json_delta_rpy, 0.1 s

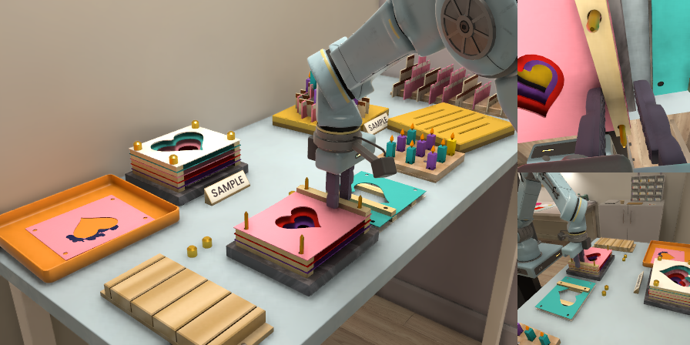R 578 -181 865, 0 0 -100, -2 -100 0, 24. Base. Camera 172 467 1264, 59 -69 -42, -76 -65 -2

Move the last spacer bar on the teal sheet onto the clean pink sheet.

{"arm": {"position": {"x": 0.6, "y": 0.0, "z": 9.4}}}
